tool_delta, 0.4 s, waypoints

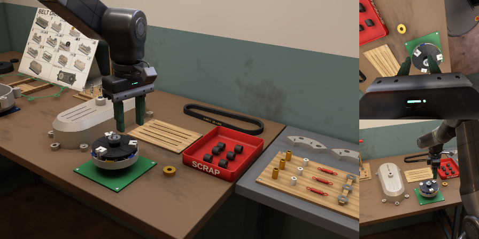R -109 364 732, 0 100 0, -74 0 -68, 44. Camera 497, 1 43 90, 100 -2 0

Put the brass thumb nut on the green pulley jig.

R568448529500500436500
